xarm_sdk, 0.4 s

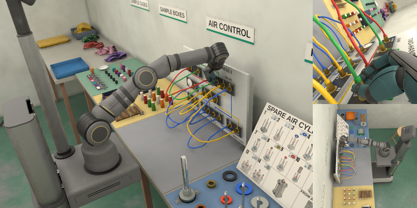R 639 72 278, 31 1 -95, -2 100 0, 7, tips 17 32 104, 17 51 105, 3 50 105. Base. Camera -85 -971 881, 34 81 -48, 89 -44 -12
arm.set_servo_cartesian([639.0, 72.5, 278.4, -180.0, 17.8, -178.7])
arm.set_gripper_position(71)
arm.move_thumb(16.8, 31.5, 103.6)
arm.move_index(17.3, 51.4, 105.5)
arm.move_middle(3.3, 50.2, 105.4)
base.move(0.0, 0.0, 0.0)

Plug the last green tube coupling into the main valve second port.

arm.set_servo_cartesian([638.2, 70.7, 278.0, -179.9, 18.1, -179.1])
arm.set_gripper_position(121)
arm.move_thumb(17.0, 29.0, 103.9)
arm.move_index(16.7, 53.8, 105.6)
arm.move_middle(3.2, 53.6, 105.7)
base.move(0.1, 0.0, 0.0)
